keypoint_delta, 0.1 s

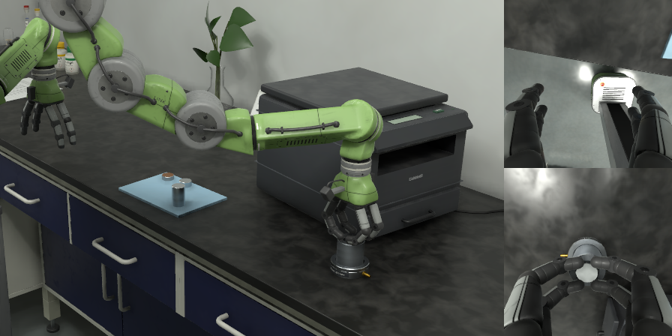R 219 740 1520, 0 100 0, -67 0 74, 8, tips 19 -12 130, 18 12 132, -18 11 131, -18 -13 132. L -502 690 1983, 0 100 0, 78 0 -63, 126, tips 18 74 147, 18 -74 147, -18 -74 147, -18 74 147. Base. Camera 1630, 1 36 93, 100 -2 0

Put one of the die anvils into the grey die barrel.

R500501499494500506505500494t500502499i500493496m500495497r500507496 L500500500500500500500500500 B500500500
